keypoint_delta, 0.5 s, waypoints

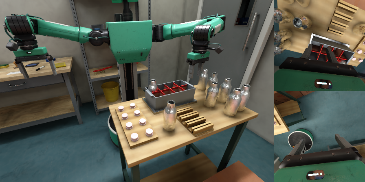R -469 209 584, 0 100 0, -96 0 -28, 110. L 306 271 661, 0 100 0, -88 0 -47, 52. Base. Camera 466, -2 48 88, 100 4 0

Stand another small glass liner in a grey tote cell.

R500500500500500500500500500 L612510483503501496499500503 B500500500
